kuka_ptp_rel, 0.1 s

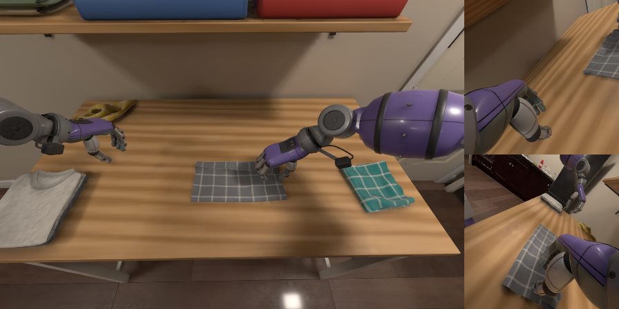R joints 110 49 -114 98 121 -38 -64, 451 -118 847, 0 3 -100, 0 100 3, 31, tips 15 24 124, 21 70 125, 4 70 125, -13 71 122. L joints 83 79 -73 106 77 -41 5, 493 329 903, 0 0 -100, -91 42 0, 31, tips 15 -24 125, 21 -70 126, 4 -70 125, -12 -71 122. Torso joints 438. Base. Head 0 52. Camera 159 0 1315, 62 0 -78, 0 -100 0

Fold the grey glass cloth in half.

R: PTP_REL {A1 -0.30, A2 -0.13, A3 0.12, A4 -0.36, A5 0.09, A6 0.00, A7 -0.29}
R: GRIP(31.3)
L: GRIP(31.1)
